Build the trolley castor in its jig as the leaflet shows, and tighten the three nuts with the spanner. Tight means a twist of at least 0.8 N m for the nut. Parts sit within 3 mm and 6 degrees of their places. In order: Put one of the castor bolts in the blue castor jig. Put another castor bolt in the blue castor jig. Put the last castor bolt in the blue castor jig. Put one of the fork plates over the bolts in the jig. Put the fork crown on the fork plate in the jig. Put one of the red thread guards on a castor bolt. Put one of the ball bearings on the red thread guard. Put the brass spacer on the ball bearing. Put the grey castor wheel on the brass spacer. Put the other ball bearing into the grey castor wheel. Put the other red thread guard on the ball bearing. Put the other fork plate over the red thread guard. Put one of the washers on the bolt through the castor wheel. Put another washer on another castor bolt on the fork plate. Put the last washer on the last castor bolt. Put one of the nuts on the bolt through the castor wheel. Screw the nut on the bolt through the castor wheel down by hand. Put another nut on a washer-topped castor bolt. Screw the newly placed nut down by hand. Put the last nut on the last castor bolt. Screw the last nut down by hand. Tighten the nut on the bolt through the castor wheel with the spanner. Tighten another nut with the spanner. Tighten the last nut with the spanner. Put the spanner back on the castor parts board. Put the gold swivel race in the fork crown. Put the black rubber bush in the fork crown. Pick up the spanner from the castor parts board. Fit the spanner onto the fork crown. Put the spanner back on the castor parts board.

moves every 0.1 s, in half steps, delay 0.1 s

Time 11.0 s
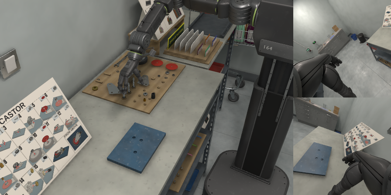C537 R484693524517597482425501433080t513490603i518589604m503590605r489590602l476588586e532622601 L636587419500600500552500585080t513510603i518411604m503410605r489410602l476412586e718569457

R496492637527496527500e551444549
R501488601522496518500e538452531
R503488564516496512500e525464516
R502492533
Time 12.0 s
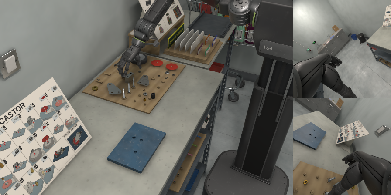C537 R482692551500600500428500431080t513490603i518589604m503590605r489590602l476588586e544609612 L636587418500600500552500585080t513510603i518411604m503410605r489410602l476412586e718570457

L480522507500508503500
L460542512498514504500
L441560515498518504500
L425574518497522505500e472502477
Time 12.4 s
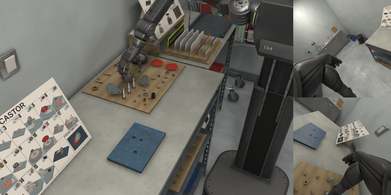C537 R482691551500600500428500431080t513490603i518589604m503590605r489590602l476588586e543609612 L633590419499600500555501583080t513510603i518411604m503410605r489410602l476412586e717570455

L415582522498526507500e464508468
L411586523497528508500e456520456
L408590523497528508500
L408592523498528510500
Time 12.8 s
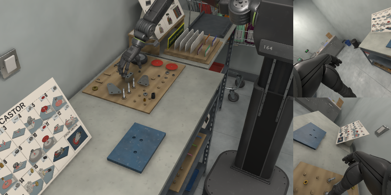C537 R482692551500600500428500431080t513490603i518589604m503590605r489590602l476588586e543609612 L618604422496600498567504574080t513510603i518411604m503410605r489410602l476412586e710572450

L411594523498528510500
L411594526498530510500
L408594528495530510500e424522468
L408592528495530510500e417522472
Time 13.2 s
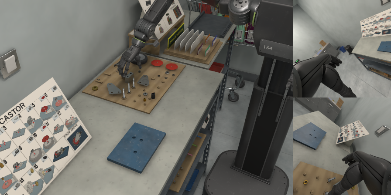C537 R482692551500600500428500431080t513490603i518589604m503590605r489590602l476588586e543609612 L601621426492600497578508562080t513510603i518411604m503410605r489410602l476412586e699576443

L408592528496528511500e414528475
L408592525498528510500e411538475
L409592524498528510500e409546476
L408592523497530508500
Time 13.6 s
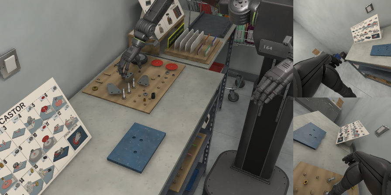C537 R482692551500600500428500431080t513490603i518589604m503590605r489590602l476588586e543609612 L584637431486599497587513547080t513510603i518411604m503410605r489410602l476412586e684580438

L406592524495530510500
L406592524495528510500
L409592524496528511500e410572494
L409592521496528511500e409580500
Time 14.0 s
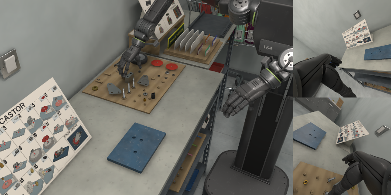C537 R482691551500600500428500431080t513490603i518589604m503590605r489590602l476588586e543608612 L567653434482598498594518530080t513510603i518411604m503410605r489410602l476412586e668590434

L409594521495528510500e415602500
L414598520495528510500e425622502
L420606518495528510500e428626513
L430614514495528510500e436632522
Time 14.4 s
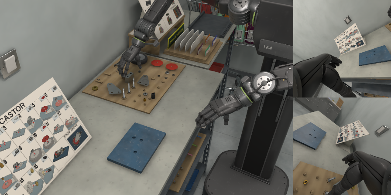C537 R482692551500600500428500431080t513490603i518589604m503590605r489590602l476588586e544608612 L550670438477597500597522513080t513510603i518411604m503410605r489410602l476412586e653606434

R504498502 L442618513495528510500e443642529
L458616510495526510500e465644533
L476606506497522508500
L491590502498514507500
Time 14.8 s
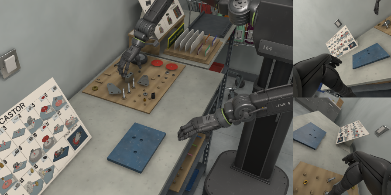C537 R482692551500600500428500431080t513490603i518589604m503590605r489590602l476588586e544608612 L538690441473596502596527496080t513510603i518411604m503410605r489410602l476412586e643630438

L500570500
L503544500
L504520502
hold
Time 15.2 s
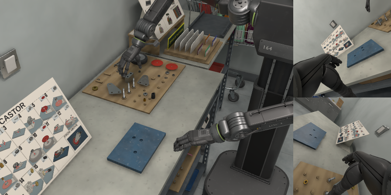C537 R482692551500600500428500431080t513490603i518589604m503590605r489590602l476588586e544608612 L537704441471596504595529489080t513510603i518411604m503410605r489410602l476412586e642646443

hold
hold
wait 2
L506496500
hold
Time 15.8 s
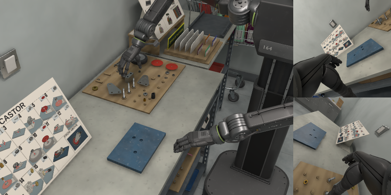C537 R482692551500600500428500431080t513490603i518589604m503590605r489590602l476588586e544608612 L537705441471596503595529490080t513510603i518411604m503410605r489410602l476412586e642646443

L506496500
hold
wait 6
R506496500
hold
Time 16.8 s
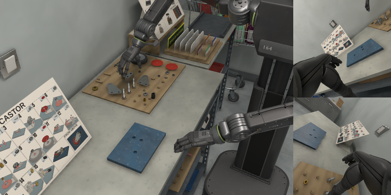C537 R482692551500600500428500431080t513490603i518589604m503590605r489590602l476588586e544608612 L537705441471596503595529490080t513510603i518411604m503410605r489410602l476412586e642646443

hold
hold
R494512500500504500500
R483528502500508500500
R469552504500512500500
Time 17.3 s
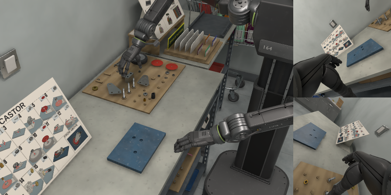C537 R482692551500600500427500432080t513490603i518589604m503590605r489590602l476588586e544609612 L537704441471596503595529490080t513510603i518411604m503410605r489410602l476412586e642646443

R456568504499516501500
R456580504500520503500
R461582505501520501500
R474570504501518501500
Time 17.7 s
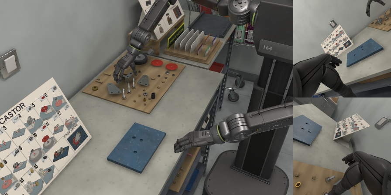C537 R475703551501600500421500438080t513490603i518589604m503590605r489590602l476588586e537614607 L537705441471596503595529490080t513510603i518411604m503410605r489410602l476412586e642646443

R486552502501514501500
R496530501500508503500
hold
hold
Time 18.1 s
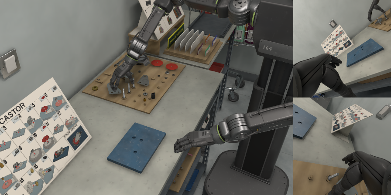C537 R472714552500600500416500446080t513490603i518589604m503590605r489590602l476588586e533620602 L537705441471596503595529490080t513510603i518411604m503410605r489410602l476412586e642646443

R503498500
hold
hold
Rr500499500
Ri501500500m501500500r500483501l501493503
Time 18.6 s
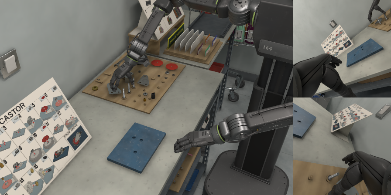C537 R471714552500600500416500446080t513490603i518589604m503590605r489590602l476588586e533621602 L537705441471596503595529490080t513510603i518411604m503410605r489410602l476412586e642646443

Ri502500500r501456489l503469505
Rm502500500r502448464l506449488
Rr502466456l505456464
Rr501489468l504480461
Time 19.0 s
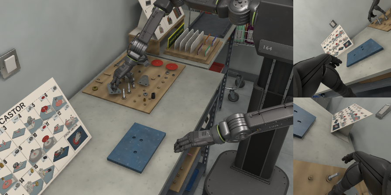C537 R471714552500600500416500446080t513490603i520589604m505590605r491537578l480542583e533621602 L537705441471596503595529490080t513510603i518411604m503410605r489410602l476412586e642646443

Rl500498478
Rr500500496l500501493
Rt500502501i500495501m500497500
R504502502t500508501i500489501m500492500
R504506502t500511501i500486501m500488500l500500499
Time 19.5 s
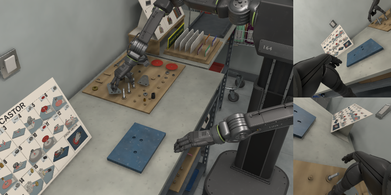C537 R471714552500600500416500446080t513490603i520587605m505589605r492533556l482533551e533621602 L537705441471596503595529490080t513510603i518411604m503410605r489410602l476412586e642646443

R506508500t500512500i500488500m500488500
R504508499500502500500t500512500i500489500m500488500
R504506499t500512500i500489500m500488500
R504508499t500514500i500489500m500488500
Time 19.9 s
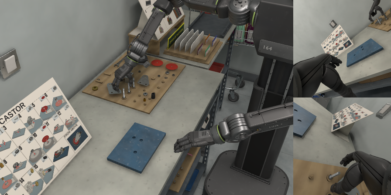C537 R472716552500600500416500446055t513504604i520571606m505574605r492533556l482533550e532621601 L537705441471596503595529490080t513510603i518411604m503410605r489410602l476412586e642646443

R504508502t500512500i500488500m500488500
R504508502t500510500i500494500m500490500
R504506502t500503500i500496500m500495500
R503508500t500503500m500497500
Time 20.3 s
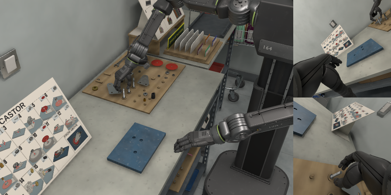C537 R472717552500600500415500447026t513519605i520557606m505559605r492533556l482533550e532622601 L537705441471596503595529490080t513510603i518411604m503410605r489410602l476412586e642646443

R503508500i500497499m500498499r500500499
R501508501t500509498i500495498m500495498r500500498l500500499
R504508502t500502500i500499500m500499500r500501500l501500500
R504510502i500502501m500501501l500500501
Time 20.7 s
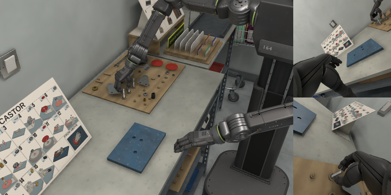C537 R472719552500600500415500447018t513523604i520554605m505555604r492533555l482533550e531623600 L537705441471596503595529490080t513510603i518411604m503410605r489410602l476412586e642646443

R504510502r500500501l500500501
R503510500
hold
hold
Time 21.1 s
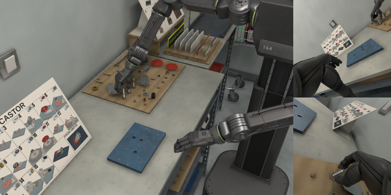C537 R472721552500600500415500447019t513523605i520555606m505555605r492534556l482533550e531624599 L537705441471596503595529490080t513510603i518411604m503410605r489410602l476412586e642646443

hold
hold
Rt500506500i500494500m500495500
hold
Rt500506500i500494500m500495500
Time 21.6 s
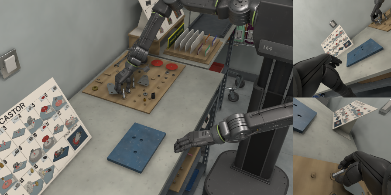C537 R471722552500600500415500447014t513526605i520553606m505553605r492534556l482533550e531624599 L537705441471596503595529490080t513510603i518411604m503410605r489410602l476412586e642646443

Rt500505500i500494500m500495500
Rt500505500i500494500m500495500
Rt500505500i500493500m500494500
Rt500502500m500494500
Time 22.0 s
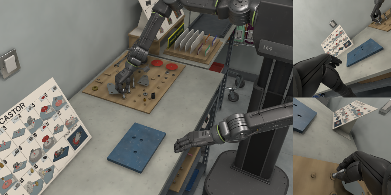C537 R471722552500600500415500447002t513532605i520546606m505547606r492534556l482533550e531624599 L537705441471596503595529490080t513510603i518411604m503410605r489410602l476412586e642646443

Rt500504498m500498498r500500499l500500499
Rt500505498i500499499r500500498l500500498
Ri500501500r500500497
Ri500502500l501500498
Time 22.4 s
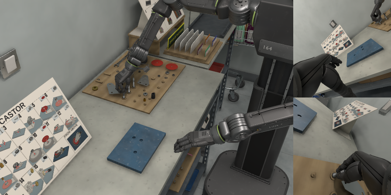C537 R471722552500600500415500447000t512532605i520541605m506546605r492534554l482533549e531624599 L537705441471596503595529490080t513510603i518411604m503410605r489410602l476412586e642646443

Rm499498499
hold
Rr500501499
R504492502
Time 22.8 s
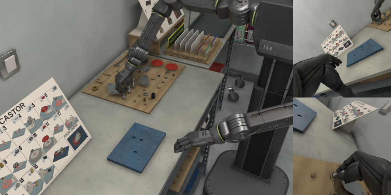C537 R471722552500600500415500447000t512532605i519541605m505546605r492533553l482533548e531624599 L537705441471596503595529490080t513510603i518411604m503410605r489410602l476412586e642646443

R504480502
R506470489
R509464468
R514468437
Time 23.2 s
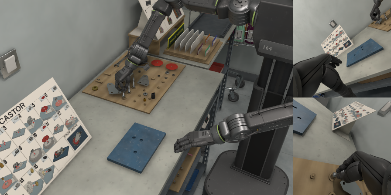C537 R472718551500600500415500447000t512532605i519541605m505546605r492534552l483533548e531623600 L537705441471596503595529490080t513510603i518411604m503410605r489410602l476412586e642646443

R520478405
R525490380500498500500
R526496363
R526498357
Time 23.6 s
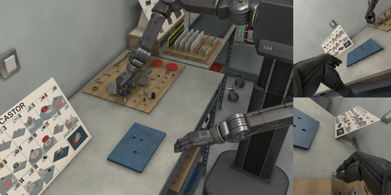C537 R475715534500600500416500446000t512532605i519541605m505546605r492534552l483533548e529624597 L537705441471596503595529490080t513510603i518411604m503410605r489410602l476412586e642646443

R524494358499498501500
R524492358e467530412
R526492360e471526403
R527492359500498500500t502505498l500501499
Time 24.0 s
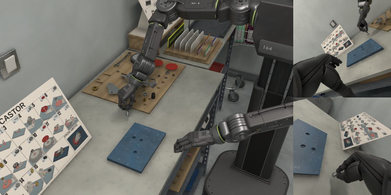C537 R479715509500600500416500446000t512532605i519541605m505546605r492534552l483533548e524631583 L537705441471596503595529490080t513510603i518411604m503410605r489410602l476412586e642646443

R529494360
R530496362499498501500
R530496362499498501500
R528498371
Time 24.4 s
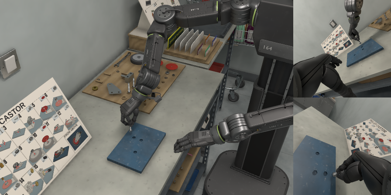C537 R483714484500600500417500445000t513533604i519541605m505546605r492534552l482534547e520635565 L537705441471596503595529490080t513510603i518411604m503410605r489410602l476412586e642646443

R527500385
R523508411
R516516440t500504499e513516433
R511518467
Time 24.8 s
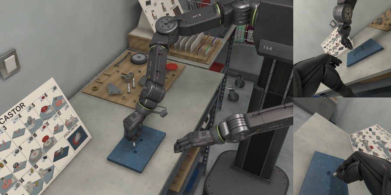C537 R488715464501600500417501444000t513533604i519541605m505546605r492534552l482534547e521640547 L537705441471596503595529490080t513510603i518411604m503410605r489410602l476412586e642645443

R507512486
hold
hold
hold
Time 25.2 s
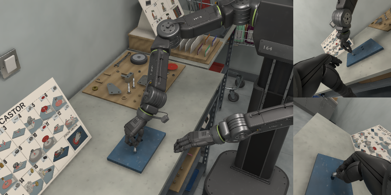C537 R488718461500600500417500444000t513533604i519541605m505546605r492534552l482534547e522641542 L537705441471596503595529489080t513510603i518411604m503410605r489410602l476412586e642645443

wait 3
R504504504507492505500
R504510507514486507500t499504499
R504508504512486505500
hold
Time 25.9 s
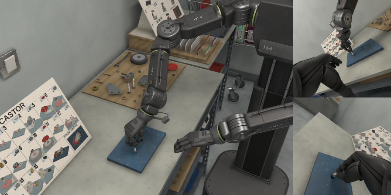C537 R488719462498600503419500441000t513533604i519541605m505547605r492534552l482534547e523641541 L537705441471596503595529490080t513510603i518411604m503410605r489410602l476412586e642645443

hold
hold
hold
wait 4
R504498502501506501500
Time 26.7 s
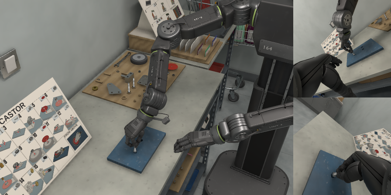C537 R488719462497600506421502439000t512533604i519541605m505547605r492534552l482534547e523641541 L537705441471596503595529490080t513510603i518411604m503410605r489410602l476412586e642645443

R505498503501512501500
hold
R504498502500506500500
hold
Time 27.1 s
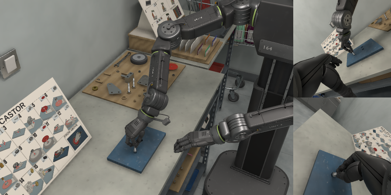C537 R489719462497600507418501443000t512533604i519541605m505547605r492534552l482534547e523642540 L537705441471596503595529490080t513510603i518411604m503410605r489410602l476412586e642645443

hold
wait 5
R503500500
R503502500
hold
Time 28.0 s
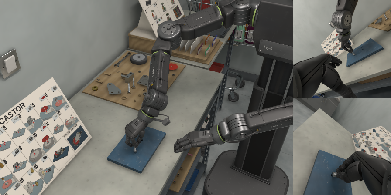C537 R488720462497600507418502443000t512533604i519541605m505547605r492534552l482534547e523642540 L537705441471596503595529490080t513510603i518411604m503410605r489410602l476412586e642645443

R504502502
R504502502
R504502502
R503502500
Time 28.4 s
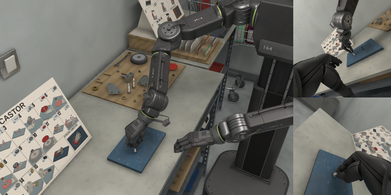C537 R489721462497600507418502443000t512533604i519541605m505547605r492534552l482534547e523642540 L537705441471596503595529490080t513510603i518411604m503410605r489410602l476412586e642645443

R503502500
R503502500
hold
hold
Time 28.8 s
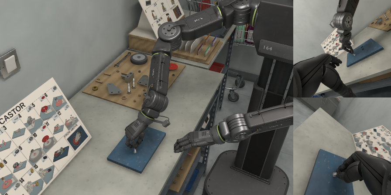C537 R489721462497600507418502443000t512533604i519541605m505547605r492534552l482534547e524643539 L537705441471596503595529490080t513510603i518411604m503410605r489410602l476412586e642645443

hold
Rt500502500i500501501m500499500
Rt500501500i500501500m500499500
Rt500499500i500501500m500501500
Rt500498500i500501501m500502500
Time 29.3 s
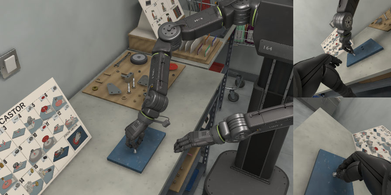C537 R488721462497600507418502443000t512533605i519542605m505547605r492534552l482534547e524643539 L537705441471596503595529490080t513510603i518411604m503410605r489410602l476412586e642645443

Rt500497500i500502501m500503500
Rt500497500i500503501m500503500
Rt500492500i500512500m500508500r500500501l500500501
Rt500491500i500513500m500509500r500500502l500499502
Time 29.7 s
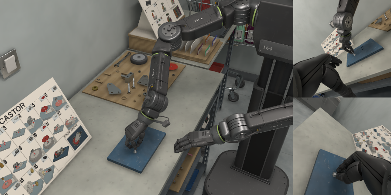C537 R488721462497600507418502443006t512529605i519545606m505551605r492534552l482534547e524643539 L537705441471596503595529490080t513510603i518411604m503410605r489410602l476412586e642645443

Ri500513500m500506500r500499502l500499502
Ri500506499r500500502l500499502
hold
Rr500500501
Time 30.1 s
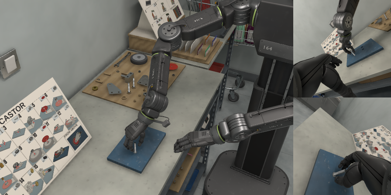C537 R488721462497600507418502443024t512522605i519558606m505558605r492534554l482533549e524643539 L537705441471596503595529490080t513510603i518411604m503410605r489410602l476412586e642645443

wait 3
R501480501
R501462501t500502500i500498500m501497500
R504436507t501505499m500498499
R504424520t500502500m500498500
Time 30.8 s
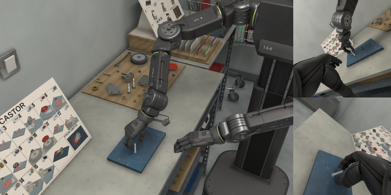C537 R488719462497600507418501443023t512521605i519558605m505558605r492534555l482533550e523642540 L537705441471596503595529490080t513510603i518411604m503410605r489410602l476412586e642645443

R498438558497502500500
R494464599e484468594
R489486630
R488498644499502499500
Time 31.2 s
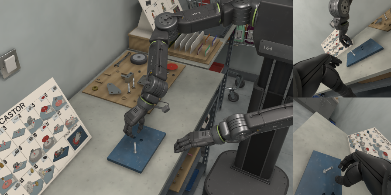C537 R488709470497600505417500444020t512523605i519556605m505556605r492534555l482533550e520636551 L537705441471596503595529490080t513510603i518411604m503410605r489410602l476412586e642645443

R489502648497502497500
R491502650497502497500
R491502650
R489504651499502499500
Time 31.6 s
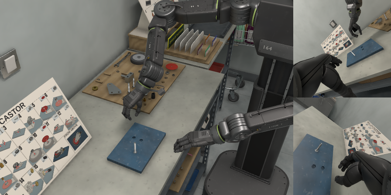C537 R485708496498600504417500444020t512523605i519556605m505556605r492534555l482533550e521631574 L537705441471596503595529489080t513510603i518411604m503410605r489410602l476412586e642646443

R489504651499502499500
R492504651497502497500
R493502650
R495502648499502499500
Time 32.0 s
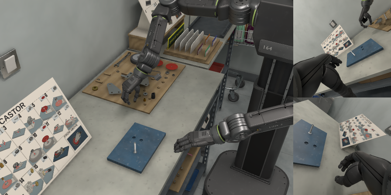C537 R482709522498600502416500445020t512523605i519556605m505556605r492534555l482533550e528626593 L537705441471596503595529490080t513510603i518411604m503410605r489410602l476412586e642646443

R492502645499504499500e548470570
R490502642
R488506628497502500500
R490510610497502500500
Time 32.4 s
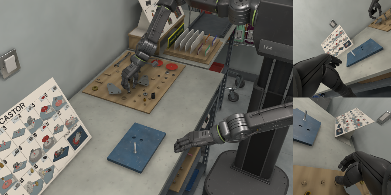C537 R480710548499600501415500447020t512523605i519556605m505556605r492534555l482533550e536619606 L537704441471596503595529490080t513510603i518411604m503410605r489410602l476412586e642646443

R494520578
R497524548
R500520524
hold
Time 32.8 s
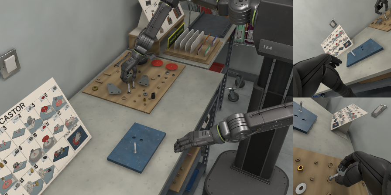C537 R478713563500600500415499447020t512523605i519556605m505556605r492534555l482533550e539617610 L537704441471596503595529490080t513510603i518411604m503410605r489410602l476412586e642646443

hold
hold
hold
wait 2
R496518496500498500500
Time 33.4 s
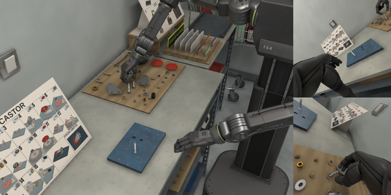C537 R478715564500600500415500447020t512523605i519556605m505556605r492534555l482533550e539618610 L537705441471596503595529490080t513510603i518411604m503410605r489410602l476412586e642646443

R493534493500496500500
R493536493500496500500
R496524496
R501514499
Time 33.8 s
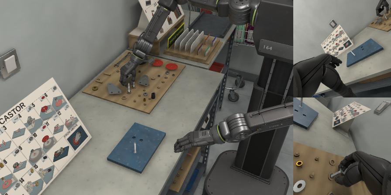C537 R477719563500600500416500446020t512523605i519556605m505556605r492534555l482533550e537621607 L537705441471596503595529490080t513510603i518411604m503410605r489410602l476412586e642646443

R503510500
hold
hold
hold
